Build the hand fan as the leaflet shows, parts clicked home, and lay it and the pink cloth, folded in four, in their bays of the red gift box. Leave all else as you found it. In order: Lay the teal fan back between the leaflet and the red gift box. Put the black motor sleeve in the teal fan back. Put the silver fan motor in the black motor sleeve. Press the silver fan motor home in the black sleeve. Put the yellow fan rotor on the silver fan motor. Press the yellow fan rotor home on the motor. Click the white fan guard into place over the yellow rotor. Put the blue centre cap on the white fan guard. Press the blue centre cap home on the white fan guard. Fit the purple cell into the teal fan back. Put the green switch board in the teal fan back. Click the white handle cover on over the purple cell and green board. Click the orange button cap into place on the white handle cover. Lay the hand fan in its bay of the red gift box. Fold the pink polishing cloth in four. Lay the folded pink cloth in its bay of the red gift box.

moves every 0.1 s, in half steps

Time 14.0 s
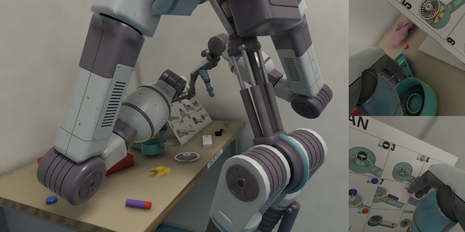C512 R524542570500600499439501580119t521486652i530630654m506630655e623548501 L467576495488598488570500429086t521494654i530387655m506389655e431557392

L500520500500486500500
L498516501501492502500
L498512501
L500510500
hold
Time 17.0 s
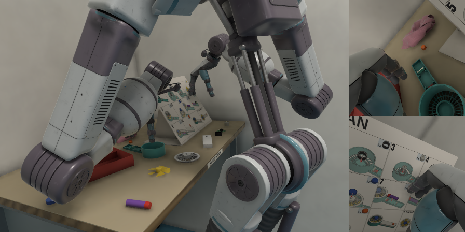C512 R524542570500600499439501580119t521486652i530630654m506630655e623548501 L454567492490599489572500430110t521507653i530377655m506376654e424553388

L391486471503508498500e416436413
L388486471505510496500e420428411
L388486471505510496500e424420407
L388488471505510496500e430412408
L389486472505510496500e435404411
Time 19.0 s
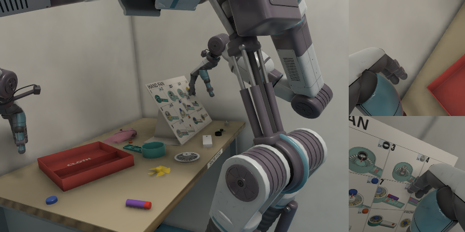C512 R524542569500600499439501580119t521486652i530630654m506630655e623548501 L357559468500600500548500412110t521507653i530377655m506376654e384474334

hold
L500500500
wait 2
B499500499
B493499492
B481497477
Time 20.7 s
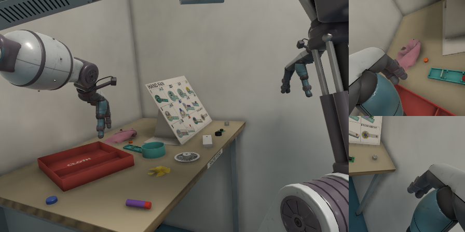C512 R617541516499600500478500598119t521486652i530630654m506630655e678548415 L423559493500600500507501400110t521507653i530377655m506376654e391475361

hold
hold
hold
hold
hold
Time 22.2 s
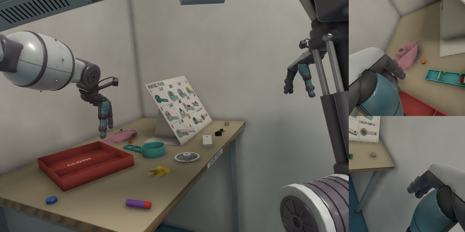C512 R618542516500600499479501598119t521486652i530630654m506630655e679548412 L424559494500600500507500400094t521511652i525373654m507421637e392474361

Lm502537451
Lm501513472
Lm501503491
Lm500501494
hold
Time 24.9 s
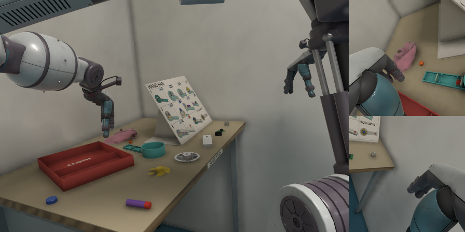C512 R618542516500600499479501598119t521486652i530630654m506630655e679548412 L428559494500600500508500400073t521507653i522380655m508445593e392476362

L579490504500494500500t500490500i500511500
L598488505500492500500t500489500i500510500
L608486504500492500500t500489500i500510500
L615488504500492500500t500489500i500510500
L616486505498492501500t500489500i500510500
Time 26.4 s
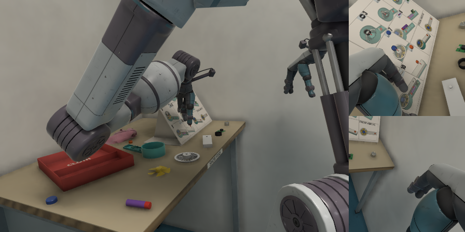C512 R618542516500600499479501598119t521486652i530630654m506630655e679548412 L505561516500600499521499402029t522476653i522408654m508445593e432537407

L591530564
L591530564e578528571
L588530560e575522566
L583528557e573518557
L572526550e567514547
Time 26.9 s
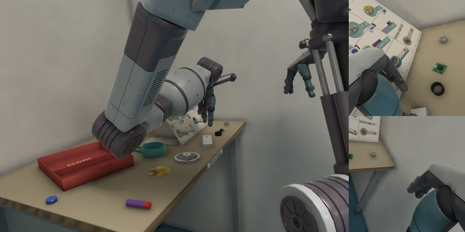C512 R618542516500600499479501598119t521486652i530630654m506630655e679548412 L528569531500600499520499402029t522476653i522408654m508445593e452544425

L559524543502498499500e555510538
L542518531
L528512519
L512504509
hold
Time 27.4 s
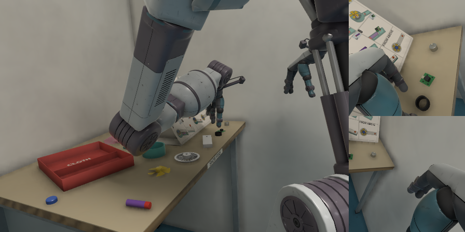C512 R618542516500600499479501598119t521486652i530630654m506630655e679548412 L536572537500600500521500402029t522476653i522408654m508445593e462545432

L500502500
hold
hold
L501506504
L503516508
L505528513
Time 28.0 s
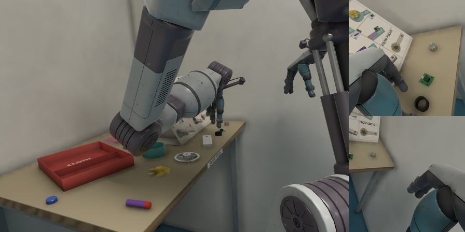C512 R618542516500600499479501598119t521486652i530630654m506630655e679548412 L536573538500600500521500402029t522476653i522408654m508445593e463546432

L508536517
L507536515
L505532509
L501522504
L501512502
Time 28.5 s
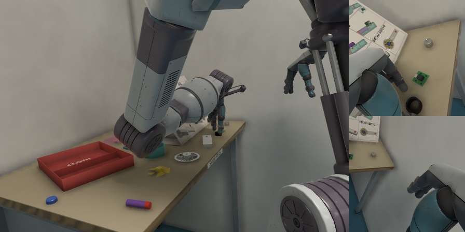C512 R618542516500600499479501598119t521486652i530630654m506630655e679548412 L537581541500600500521500402029t522476653i522408654m508445593e465547431

L500506500
L500502500
hold
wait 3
L500502500
hold
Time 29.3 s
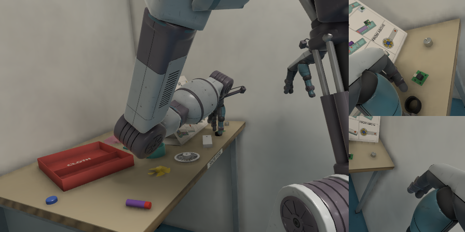C512 R618542516500600499479501598119t521486652i530630654m506630655e679548412 L537582541500600500521500402029t522476653i522408654m508445593e465547431

L500506500
L500508500
L500510500
L500510500
L500512500e497498500
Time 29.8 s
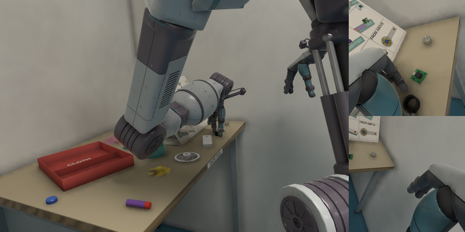C512 R618542516500600499479501598119t521486652i530630654m506630655e679548412 L537584541500600500521500402029t522476653i522408654m508445593e466548430

L500512500
L500500500
hold
hold
hold
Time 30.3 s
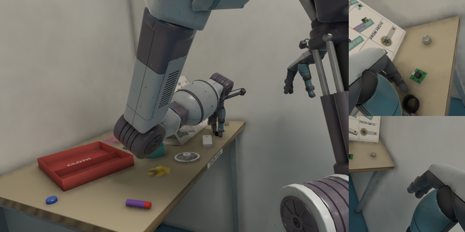C512 R618542516500600499479501598119t521486652i530630654m506630655e679548412 L538584541500600500521500402029t521476653i522408654m508445593e465547431

Li500500501
hold
hold
L499500498501500502500
L499498498t500498500i500504499
Lt500494500i501507499
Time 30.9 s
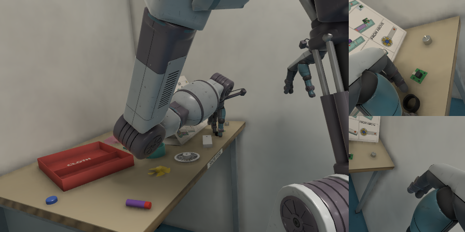C512 R618542516500600499479501598119t521486652i530630654m506630655e679548412 L537584540500600501521501402027t521475653i522410655m508445593e465547430

Lt500491500i501510500
Lt500490500i501506500
Lt500498500i500502500m500500499
Lt500502500m501500500
Lt500499500i500503500
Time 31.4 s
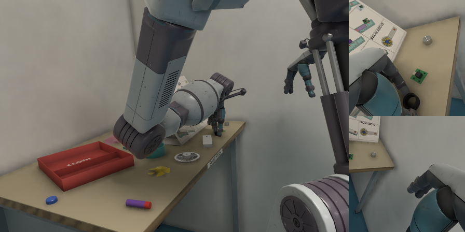C512 R618542516500600499479501598119t521486652i530630654m506630655e679548412 L537584541500600501521501402017t521468653i523417655m509445593e465547430

Lt500499500i499500500
Lt500495499i500504499m499500499
Lt500492498i501507498m499501496
Lt500491498i501509498
Lt501492499m500500496
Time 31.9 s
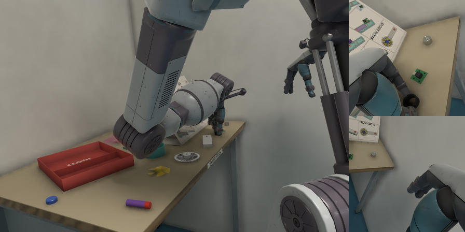C512 R618542516500600499479501598119t521486652i530630654m506630655e679548412 L537584541500600501521501402007t521462652i524423653m508446589e465547430

L500498500m500500496
L499490498t501495499m500500496
L496480495500498500500t501495499i501505499m500500496
L490466487500492500500m500500496
L482458474500486500500t501495499m500500496
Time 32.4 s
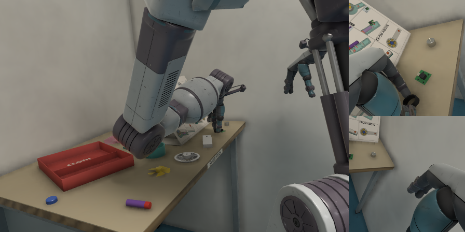C512 R618542516500600499479501598119t521486652i530630654m506630655e679548412 L536579539500600501525501403005t522461652i524424653m508446583e465547430

L467452455500476500500m500500496
L453452437498466501500t501496499i500503499m500499497
L440454427498460501500t501497500i500502500
L432458423498458501500t501498500
L423468428498462501500t500499500i500501500m500500501e474510454
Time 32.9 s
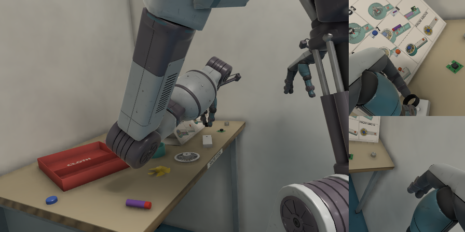C512 R618542516499600499479501598119t521486652i530630654m506630655e679548411 L523567523500600501553501415006t522461653i524423654m508445579e462550421

L415474434498466501500m500500502e464502454
L404484443498472501500t500499500i500501500m500500504e453496450
L400494447498476501500t500499500i500501500m500500505e447494442
L396502449497480502500t500499500i500501500m500500505e445492436
L398506451497480502500t501500500i500501500m500500504e445488434
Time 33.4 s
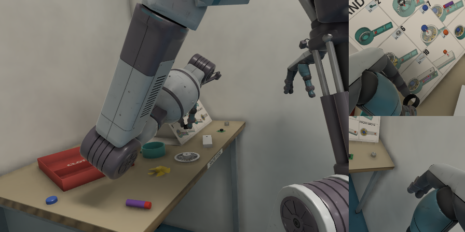C512 R618542516499600499479501598119t521486652i530630654m506630655e679548412 L498564509500600501570501428008t522462653i523422655m509445585e450550407

L398510451498480501500m500500503e447484430
L401516451498480501500m500500503e449484425
L403520451500480500500t500499500e453482427
L410520456500482500500t499499500m500500502e458482431
L422524462498484501500i500501500e465482439
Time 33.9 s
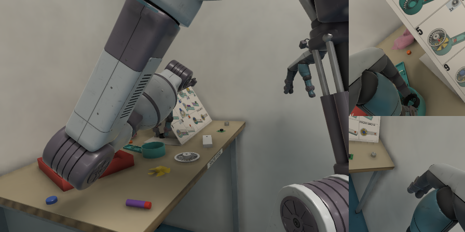C512 R618542516499600499479501598119t521486652i530630654m506630655e679548411 L476568498500600501580500440009t522463653i523421655m509445589e437546388

L438522470498488501500e475484451
L458518479498492501500m500500501e483488465
L475512487500494500500e490494477
L488504494
hold
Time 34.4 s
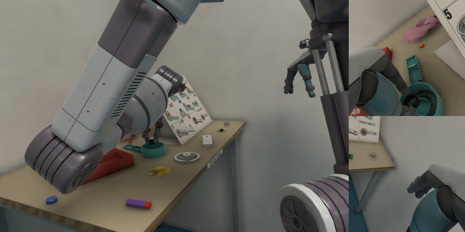C512 R618542516500600499479501598119t521486652i530630654m506630655e679548411 L466572493500600500584500446010t522463654i523421655m509445590e433543380

hold
L501500502
hold
hold
L500504503
L501512504
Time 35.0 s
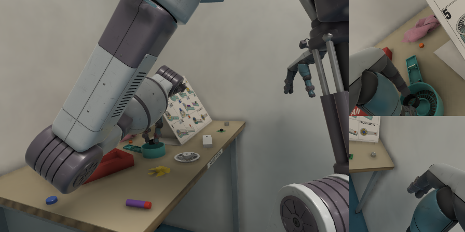C512 R618542516500600499479501598119t521486652i530630654m506630655e679548412 L466572493500600500584500446010t522463654i523421655m509445590e433543380

L501522504
L501528504
L501532504
L500532503
L500526500
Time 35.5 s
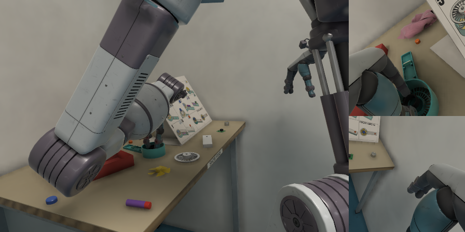C512 R618542516500600499479501598119t521486652i530630654m506630655e679548412 L466579494500600500584500446010t522463654i523421655m509445590e435545379

L500518500
L500512500
L500508500
hold
hold
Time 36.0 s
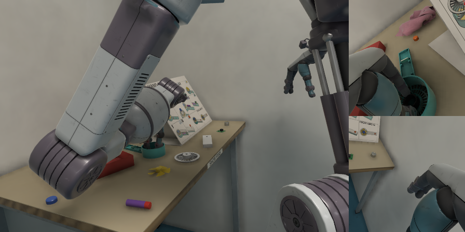C512 R618542516500600499479501598119t521486652i530630654m506630655e679548412 L466582494500600500584500446010t522463654i523421655m509445590e436545378

L500500500
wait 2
Lt500499500i500501500
Lt500501500i500501500
Li500499500
Lt500501500
Lt500501500i500498500
Lt500501500
Lt500505500i499494500
Lt500506500m500500501
Li499494500m500500502
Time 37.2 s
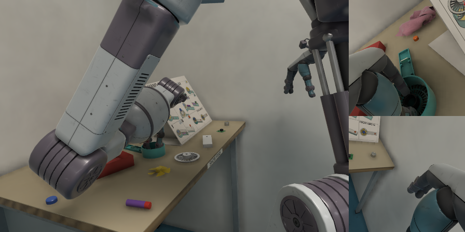C512 R618542516500600499479501598119t521486652i530630654m506630655e679548412 L466582494500600500584500446012t521465653i523419655m509445591e436545378

Lt500507500i499494500
Li499493500
Lt500508500m500500501
L500498500i498492500
L500490500t500509501i498491501
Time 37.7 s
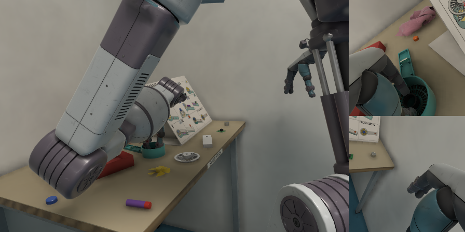C512 R618542516500600499479501598119t521486652i530630654m506630655e679548411 L466582494500600500584500446013t521466652i523419654m509445593e436545378

L504476502i498491501e493496511
L511462504501502502500t500500501i500498500
L529456511501506502500t500490499i501509499m500500496
L552456520498512501500t501483497i502516497
L576464529498516501500t501485496i502515497m500500496
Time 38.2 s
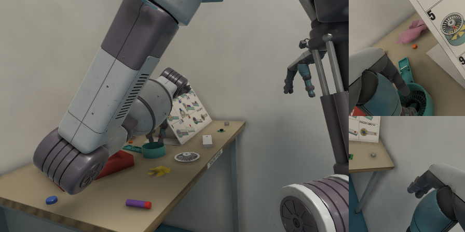C512 R618541516500600499479501598119t521486652i530630654m506630655e679548412 L472573496499600501582501442008t522462652i523421653m509445590e436545384

L595472537500520500500t500508501i499493501m500500503e536516568
L606478541500522500500m500500503e541516572
L609478542499524498500e546516575
L609480542499524498500m500500501e551516575
L608480540500524500500m500500501e552514573
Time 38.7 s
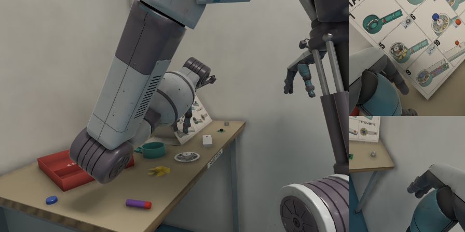C512 R618542516500600499479501598119t521486652i530630654m506630655e679548412 L498567506499600500569501428018t521469653i523415654m509445592e447550402

L608478540500524500500e554510572
L611478540499524498500e557506570
L609478542500524497500e560502570
L609480542502524499500e559500568
L608482540502524499500e560498567
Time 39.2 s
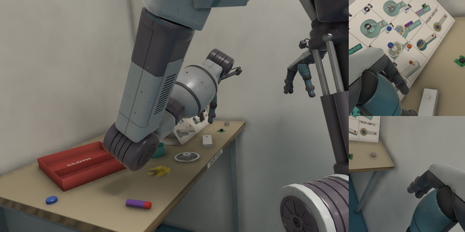C512 R618542516500600499479501598119t521486652i530630654m506630655e679548412 L525561516499600500553501415019t521470653i523415654m509445593e462551421

L609478542502524499500e563494567
L605480543499524498500e561488564
L600484546499526498500e555486561
L583490557502530499500e539480556
L560500570502536499500e517476548
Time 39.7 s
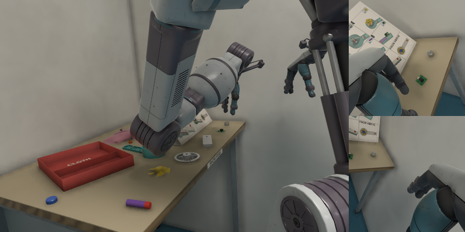C512 R618542516500600499479501598119t521486652i530630654m506630655e679548412 L551557528499600500532500405019t521470653i523415654m509445593e477548437

L532510587500544497500e493468543
L508522601500550497500e472462539
L492530610500556497500
L486530615502556496500
L485530614502556496500
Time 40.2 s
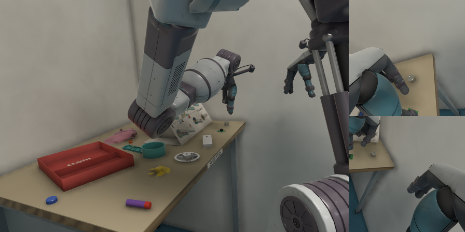C512 R618542516500600499479501598119t521486652i530630654m506630655e679548412 L555562550498600499494499400019t521470653i523415654m509445593e473537450

L487534610502554496500
L488532601503550498500
L488530588503544498500
L490526569503534498500
L491520547502522496500
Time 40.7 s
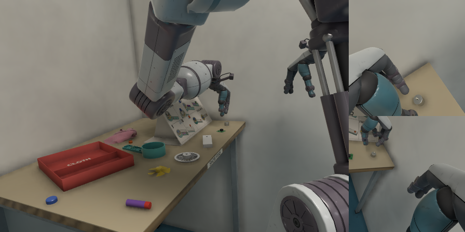C512 R618542516500600499479501598119t521486652i530630654m506630655e679548412 L552570577498600500450499413019t521470653i523415654m509445593e474526462

L494512525502512496500e503484513
L493504511502504499500e497492505
L497502502e496498501
hold
hold
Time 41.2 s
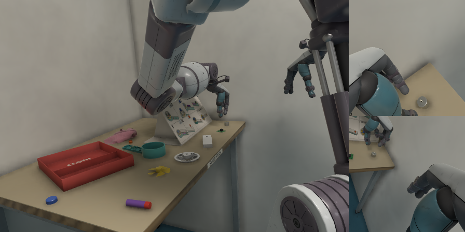C512 R618542516500600499479501598119t521486652i530630654m506630655e679548412 L552572580499600500446500416019t521470653i523415654m509445593e475524464

hold
hold
hold
L499502498
hold
hold
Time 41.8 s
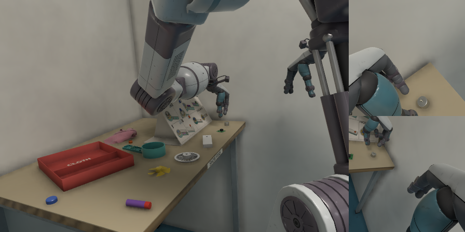C512 R618542516500600499479501598119t521486652i530630654m506630655e679548412 L552572580499600500446500416019t521470653i523415654m509445593e475524464

hold
L507504502
L512510503
L518520504
L517528505
L514534505499500498500
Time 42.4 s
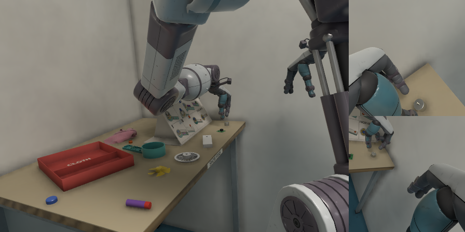C512 R618542516500600499479501598119t521486652i530630654m506630655e679548412 L554575580499600500446500416019t521470653i523415654m509445593e478525465

L510536503
L503534500
L500528500
L498516501
L500510500
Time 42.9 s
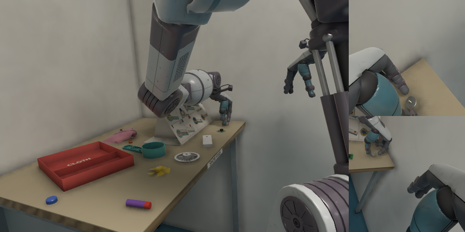C512 R618542516500600499479501598119t521486652i530630654m506630655e679548412 L556583581500600499446500416019t521470653i523415654m509445593e480526464

hold
hold
hold
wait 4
L501498502
hold
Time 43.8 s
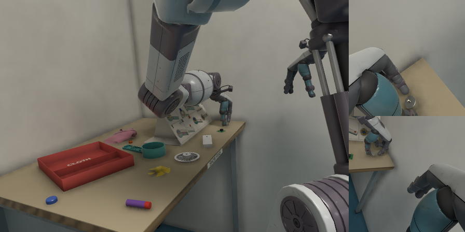C512 R618542516500600499479501598119t521486652i530630654m506630655e679548412 L556584581500600500446500416019t521470653i523415654m509445593e481527464

hold
hold
L499502498
Lt500499500
L499502498501500502500t500495500i500503500
Lt500492500i501507500
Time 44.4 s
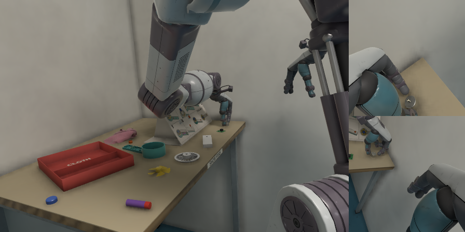C512 R618542516500600499479501598119t521486652i530630654m506630655e679548412 L556584581500600500446500416015t522467653i523416654m509445593e481527464

Lt500490500i501510500
Lt500494500
Lt500498499i500502499
Lt501493498i501506498m500500496
Lt501488496i502511496
